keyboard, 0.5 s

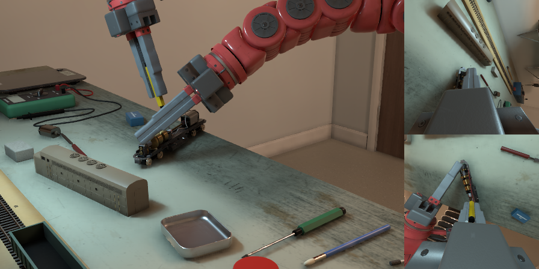R -79 193 801, 27 95 -14, -64 29 71, 10. L -92 240 711, -78 57 -27, -61 -78 11, 0. Camera 1140, -1 32 95, 100 3 0

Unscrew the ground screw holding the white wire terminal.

R> k2 q5 j1 x9
